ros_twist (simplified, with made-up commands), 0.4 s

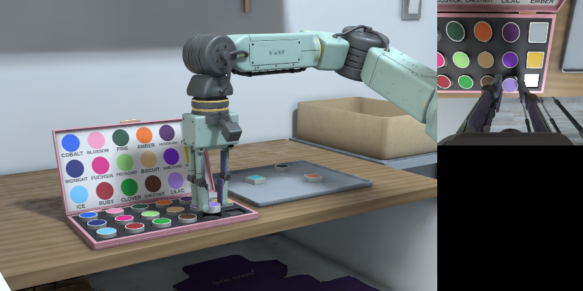R 543 303 46, 0 0 -100, -3 -100 0, 30. Base. Camera -332 812 345, 84 -50 -20, -52 -86 -1

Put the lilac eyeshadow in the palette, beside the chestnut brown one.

twist: {linear: {x: 0.000, y: 0.001, z: -0.015}, angular: {x: 0.00, y: 0.00, z: 0.00}}
gripper: {position: 0.028}
cmd_vel: {linear: {x: 0.000, y: 0.000}, angular: {z: 0.000}}
